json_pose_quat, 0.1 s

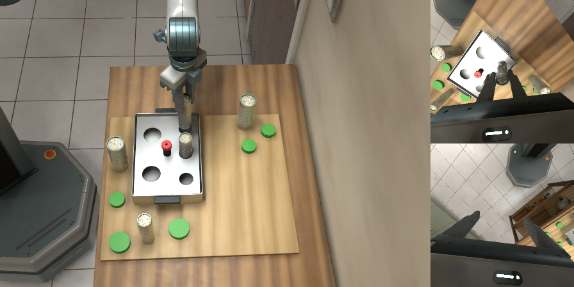R 441 -280 321, 0 0 -100, 0 100 0, 128. L 515 444 184, 1 0 -100, -18 98 0, 35. Base. Camera 1124 -74 1252, -37 39 -85, 68 73 4
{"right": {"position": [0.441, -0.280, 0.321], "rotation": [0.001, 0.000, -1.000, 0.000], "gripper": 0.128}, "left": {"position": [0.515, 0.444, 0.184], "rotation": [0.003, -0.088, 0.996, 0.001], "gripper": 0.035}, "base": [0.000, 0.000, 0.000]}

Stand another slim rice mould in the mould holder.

{"right": {"rotation": [0.002, 0.000, -1.000, 0.000]}, "left": {"position": [0.516, 0.445, 0.161], "gripper": 0.025}}
